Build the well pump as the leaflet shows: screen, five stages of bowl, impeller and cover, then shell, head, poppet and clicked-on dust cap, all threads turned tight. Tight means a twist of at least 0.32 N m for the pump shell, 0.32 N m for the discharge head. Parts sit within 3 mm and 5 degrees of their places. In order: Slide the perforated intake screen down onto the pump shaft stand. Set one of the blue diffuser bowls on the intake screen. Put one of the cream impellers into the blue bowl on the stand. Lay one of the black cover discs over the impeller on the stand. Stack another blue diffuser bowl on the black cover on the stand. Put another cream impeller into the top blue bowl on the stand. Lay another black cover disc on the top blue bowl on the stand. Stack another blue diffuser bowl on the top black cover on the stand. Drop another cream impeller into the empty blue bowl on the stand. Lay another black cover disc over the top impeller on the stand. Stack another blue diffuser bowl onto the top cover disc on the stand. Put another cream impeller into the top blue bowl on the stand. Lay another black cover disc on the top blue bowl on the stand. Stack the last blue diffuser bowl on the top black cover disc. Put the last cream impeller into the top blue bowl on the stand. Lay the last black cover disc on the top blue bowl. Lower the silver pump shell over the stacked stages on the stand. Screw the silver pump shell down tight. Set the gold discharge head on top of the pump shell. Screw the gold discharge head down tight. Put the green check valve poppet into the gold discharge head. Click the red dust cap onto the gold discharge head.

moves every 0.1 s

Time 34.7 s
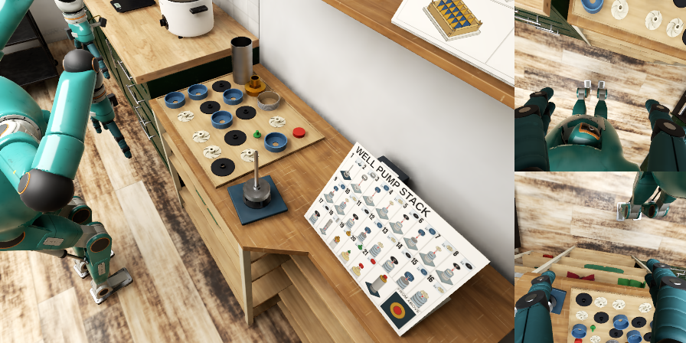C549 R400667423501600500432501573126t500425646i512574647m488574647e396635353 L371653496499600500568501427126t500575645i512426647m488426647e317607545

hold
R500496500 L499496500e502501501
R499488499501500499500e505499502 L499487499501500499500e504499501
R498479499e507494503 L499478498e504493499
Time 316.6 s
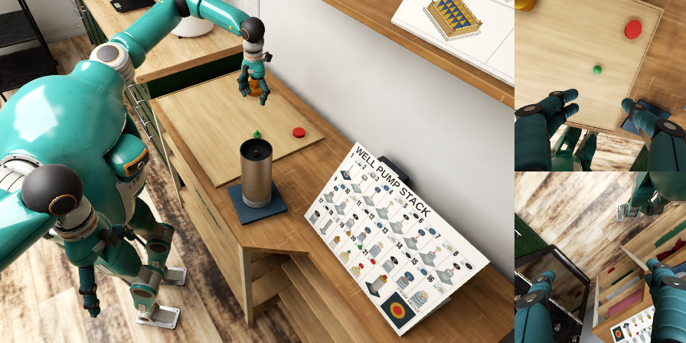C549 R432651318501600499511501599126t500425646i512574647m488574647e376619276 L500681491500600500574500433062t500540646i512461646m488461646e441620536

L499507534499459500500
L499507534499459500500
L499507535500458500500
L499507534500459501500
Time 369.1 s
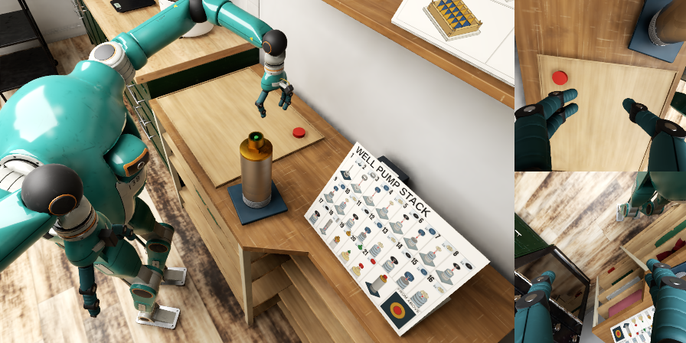C549 R432651318501600499511501599126t500425646i512574647m488574647e376619276 L517685476500600500419500442064t500541646i512460646m488460646e457618521

L536526530500488500500
L538525528500488500500
L539525526500488500500
L538527525500488499500
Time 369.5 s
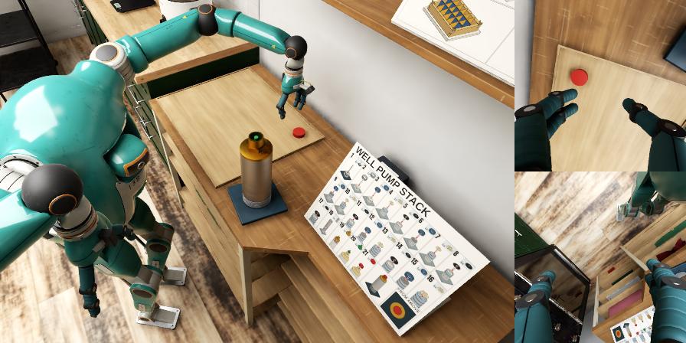C549 R432651318501600499511501599126t500425646i512574647m488574647e376619276 L532694487499600500429499430064t500541646i512460646m488460646e464626515

L536531524501489499500
L528537519501492500500
L520541512500495500500
L511537505500497499500
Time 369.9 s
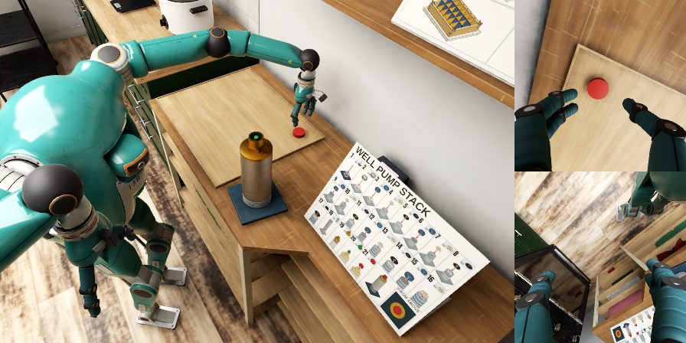C549 R432651318501600499511501599126t500425646i512574647m488574647e376619276 L544710495499600500438499421064t500541646i512460646m488460646e471639503

L504527501
L501514500
hold
L500501500
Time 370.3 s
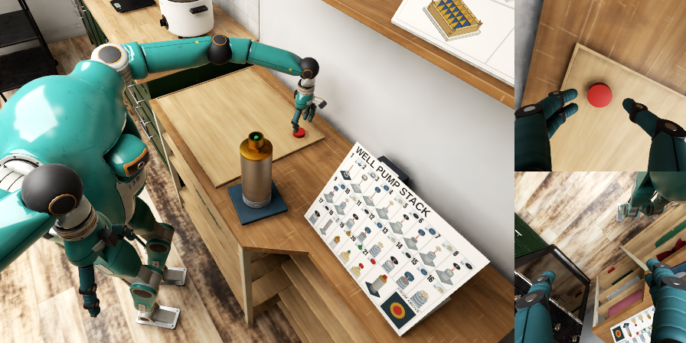C549 R432651318501600499511501599126t500425646i512574647m488574647e376619276 L545717495500600500439500421064t500541646i512460646m488460646e472643501

hold
hold
hold
L499504501
L497510502
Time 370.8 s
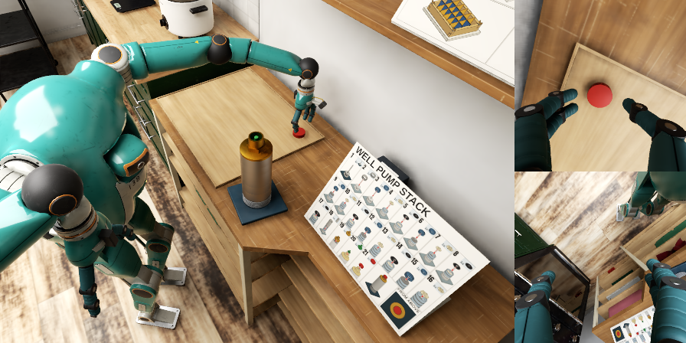C549 R432651318501600499511501599126t500425646i512574647m488574647e376619276 L545718495500600500439500421064t500541646i512460646m488460646e472644501

L495518503
L495522503
L497520501
L499516500
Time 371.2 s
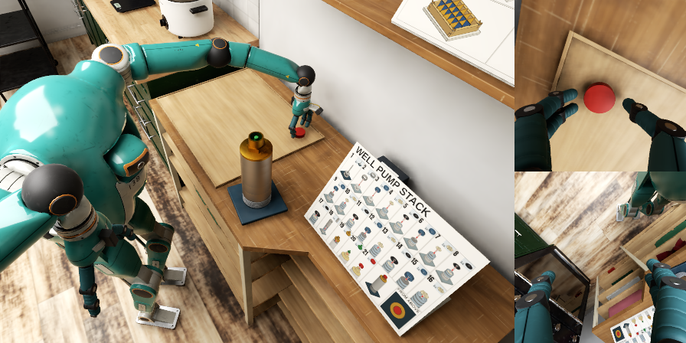C549 R432651318501600499511501599126t500425646i512574647m488574647e376619276 L543726496500600500439500421064t500541646i512460646m488460646e471648502

L500509500
L500504500
hold
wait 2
Lt500492500i500508500m500508500
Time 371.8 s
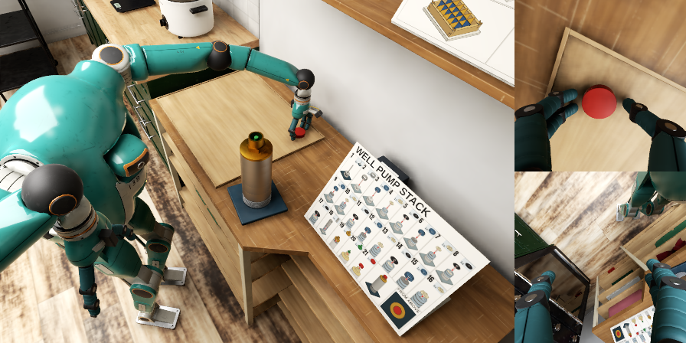C549 R432651318501600499511501599126t500425646i512574647m488574647e376619276 L543729496500600500439500421064t500541646i512460646m488460646e471649502

Lt500488500i500512500m500512500
Lt500488500i500512500m500512500
Lt500488500i500512500m500512500
Lt500497499i500502500m500502500
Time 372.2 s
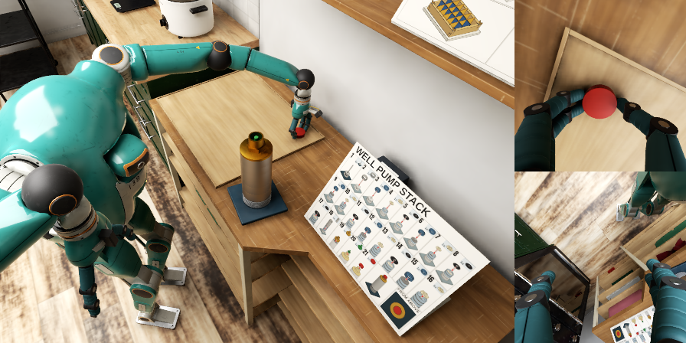C549 R432651318501600499511501599126t500425646i512574647m488574647e376619276 L543729496500600500439500421044t500531646i512470647m488470647e471649502

Lt500489497i500507498m500507498
L500501500t500480493i500513496m500513496
Lt500477492i500517495m500517495
L500498500
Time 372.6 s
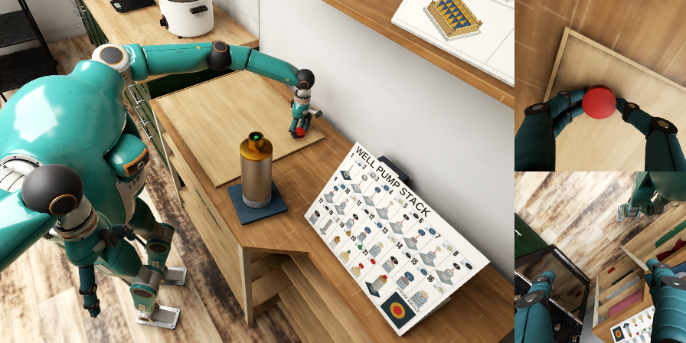C549 R432651318501600499511501599126t500425646i512574647m488574647e376619276 L543729496500600500439500421041t500529645i512471646m488471646e471649502

L500493500t500477492i500518495m500518495
L500485500
L500477500
L497470494500503500500
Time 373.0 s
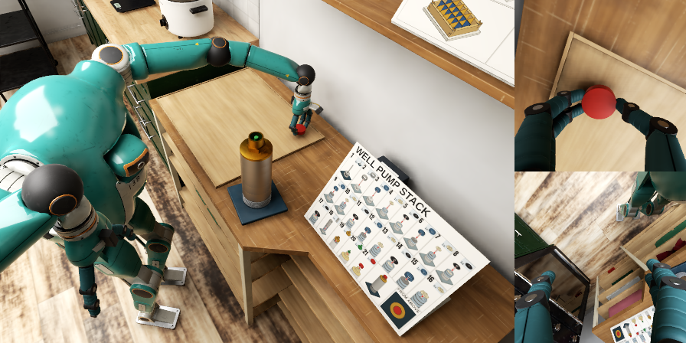C549 R432651318501600499511501599126t500425646i512574647m488574647e376619276 L543723496500600500439500421041t500529645i512471646m488471646e471646504

L491465483500508500500
L486467473500512500500e493470514
L481473465500516500500
L479476461500518501500
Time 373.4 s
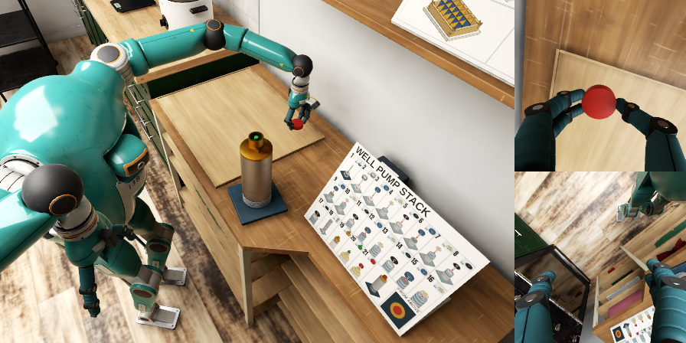C549 R432651318501600499511501599126t500425646i512574647m488574647e376619276 L537710486501600500427501432041t500529645i512471646m488471646e468634509

L479474459500518501500
L480471461500518500500
L481467462500517500500
L482462466500516501500
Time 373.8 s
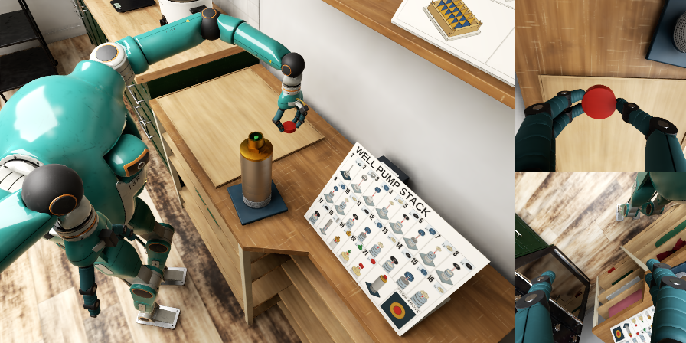C549 R432651318501600499511501599126t500425646i512574647m488574647e376619276 L528697469501600501412501453041t500529645i512471646m488471646e467626510

L483458469499514501500
L485455471499513501500
L486453473500512500500
L486454473500512500500e499477488
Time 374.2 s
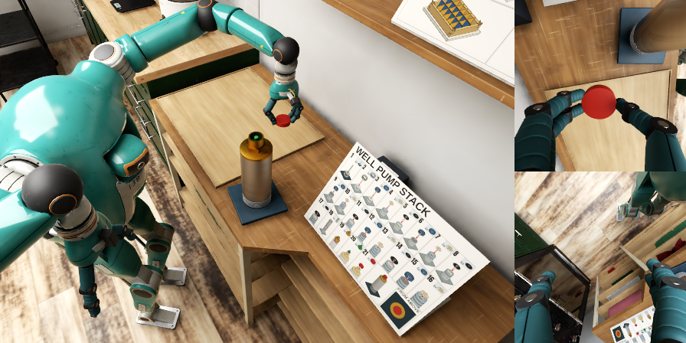C549 R432651318501600499511501599126t500425646i512574647m488574647e376619276 L522678457500600500404500472041t500529645i512471646m488471646e466618507

L485454473500512500500e499477487
L484457470500511501500e501479483
L482464465500510501500
L480470460500508500500
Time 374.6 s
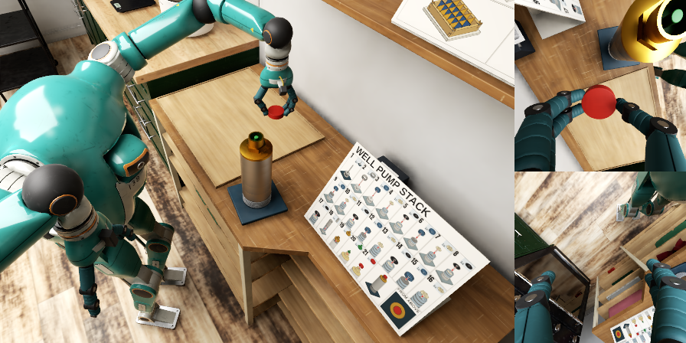C549 R432651318500600499511501599126t500425646i512574647m488574647e376619276 L515660444500600500401500488041t500529645i512471646m488471646e466609501

L477479456500506500500
L476488455500504500500
L478496457500503501500
L482501464
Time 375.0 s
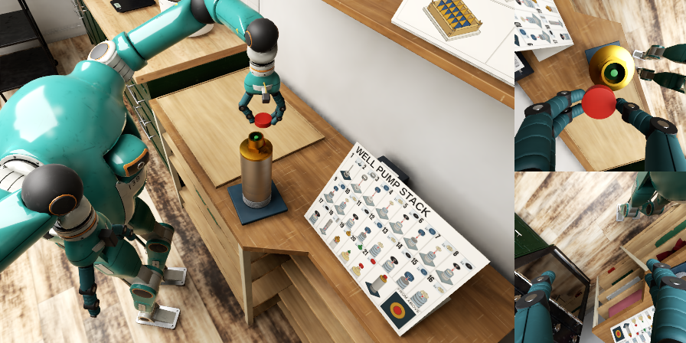C549 R432651318501600499511501599126t500425646i512574647m488574647e376619276 L504654425500600500400500495041t500529645i512471646m488471646e468605490

L487503475e502496484
L492502485
hold
L499501498
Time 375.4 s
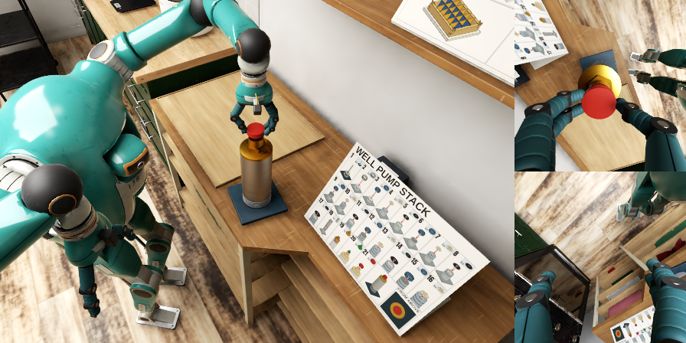C549 R432651318501600499511501599126t500425646i512574647m488574647e376618276 L500654418500600500400500496041t500529645i512471646m488471646e469604485

hold
hold
hold
L501504500499500500500
L501507500
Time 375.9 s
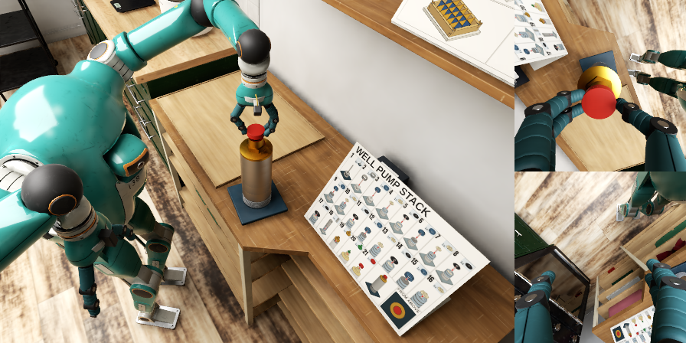C549 R432651318501600499511501599126t500425646i512574647m488574647e376618276 L501656418500600499400500496041t500529645i512471646m488471646e469604485

L501508501499500501500
L500507500
L500507500
L500506500
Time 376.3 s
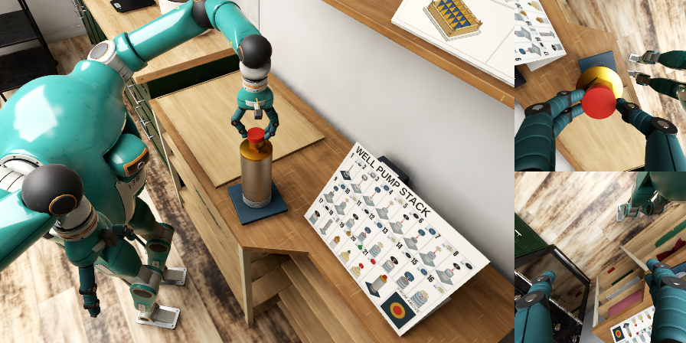C549 R432651318501600499511501599126t500425646i512574647m488574647e376618276 L501659418499600499400499496041t500529645i512471646m488471646e470606486

hold
L500501500
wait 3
L500503500
L500507500
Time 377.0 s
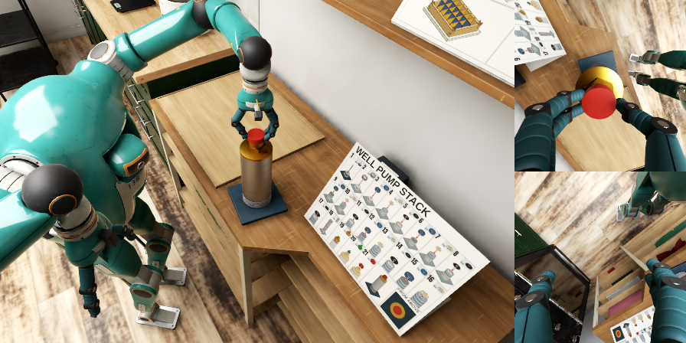C549 R432651318501600499511501599126t500425646i512574647m488574647e376618276 L501660418499600499400499496041t500529645i512471646m488471646e470606486

L500509500t500478493i500519494m500519494
L500510500
L500513500
L500515500
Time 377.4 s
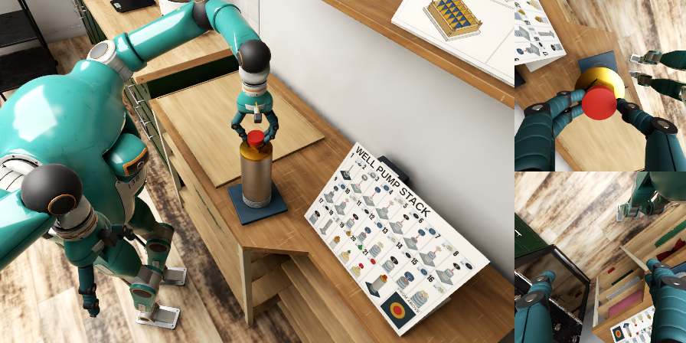C549 R431651318501600499511501599126t500425646i512574647m488574647e376618276 L501661418500600498400500496040t500529645i512472646m488472646e470607486

L500515500t500477492i500517496m500517496
hold
hold
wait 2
L501510500
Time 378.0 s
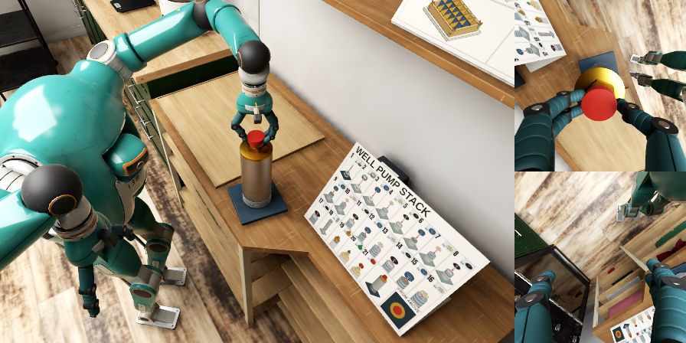C549 R431651318500600499511501599126t500425646i512574647m488574647e376618276 L501662418500600498400500496040t500529644i512471645m488471645e470608487

L500506500
L500502500
L500498500
L500498500
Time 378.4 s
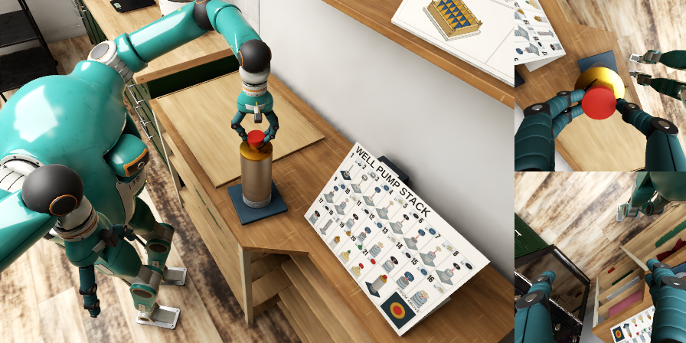C549 R432651318501600499511501599126t500425646i512574647m488574647e376619276 L501661418499600499400499496041t500529644i512471646m488471646e470607486

L500498500
hold
hold
L500498500
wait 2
Lt500488497i500509498m500509498
Lt500500499i500501500m500501500
Lt500501500i500498500m500499500
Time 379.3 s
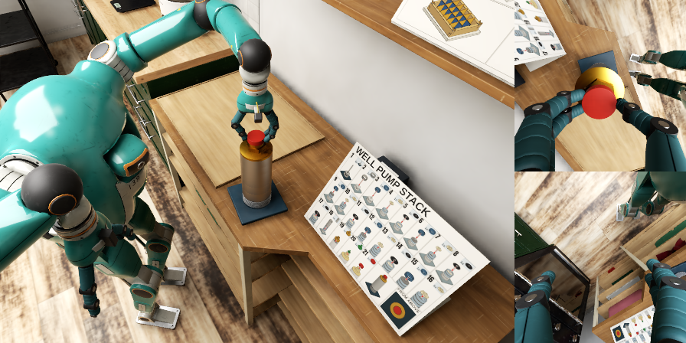C549 R432651318501600499511501599126t500425646i512574647m488574647e376618276 L501661418499600499400499496042t500530645i512471646m488471646e470607486

L500499500t500502500i500497500m500497500
Lt500503500i500496500m500496500
Lt500508500i500493500m500492500
Lt500511500i500490500m500490500
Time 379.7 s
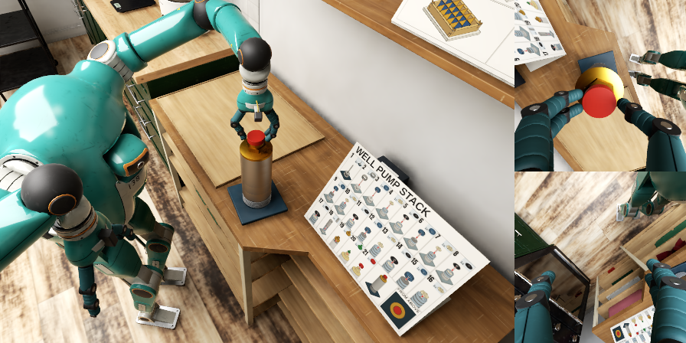C549 R432651318501600499511501599126t500425646i512574647m488574647e376618276 L501660418499600498400499496051t500534645i512466646m488466646e470607486

hold
hold
hold
hold
hold
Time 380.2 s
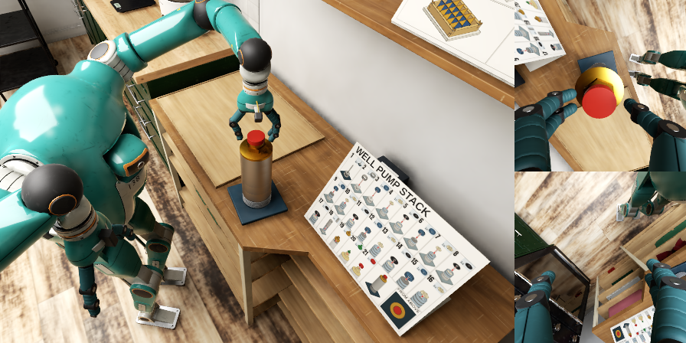C549 R432651318501600499511501599126t500425646i512574647m488574647e376618276 L501660418499600499400499496067t500543645i512458646m488459646e470607486

L500497500
L500489500
L492484500
L478483499
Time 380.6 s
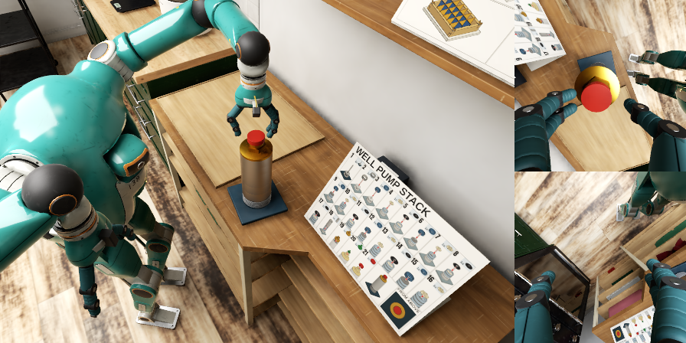C549 R432651318501600499511501599126t500425646i512574647m488574647e376618276 L498656418499600499400499496067t500543645i512458646m488459646e470605486

L465485498e491485509
L458490498e490485510
L456494498
L455494498
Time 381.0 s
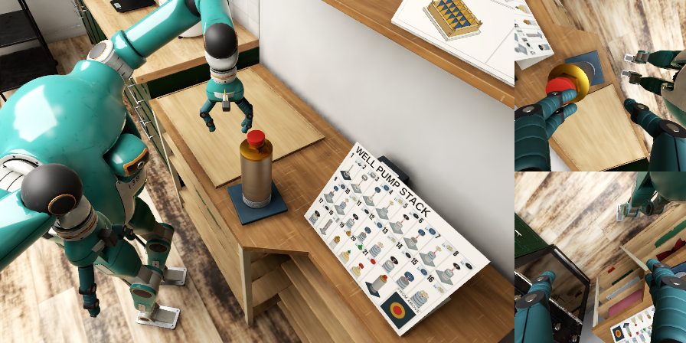C549 R432651318501600499511501599126t500425646i512574647m488574647e376618276 L483651417500600498400500496068t500543645i512458646m488459646e466600490

L460496499
L468496499
L479497499
L490498499
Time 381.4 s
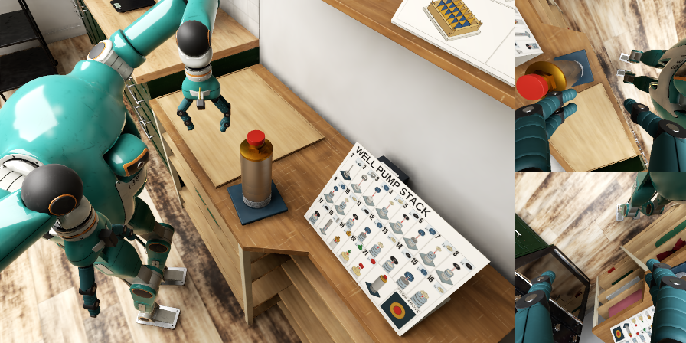C549 R432651318501600499511501599126t500425646i512574647m488574647e376618276 L468650417500600499400500496068t500543645i512458646m488459646e464597492

hold
hold
L500501500
hold
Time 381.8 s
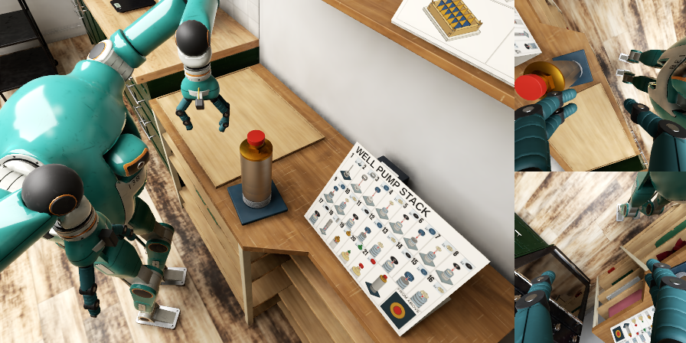C549 R432651318501600499511501599126t500425646i512574647m488574647e376618276 L468650417499600499400499496068t500543645i512458646m488459646e464597492

hold
hold
hold
hold
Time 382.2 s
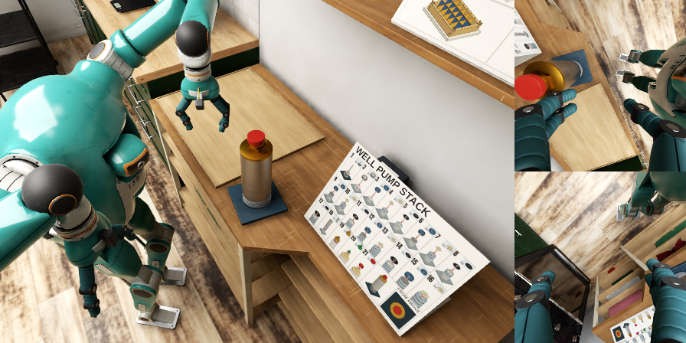C549 R432651318501600499511501599126t500425646i512574647m488574647e376618276 L468650417499600499400499496068t500543645i512458646m488459646e464597492

done
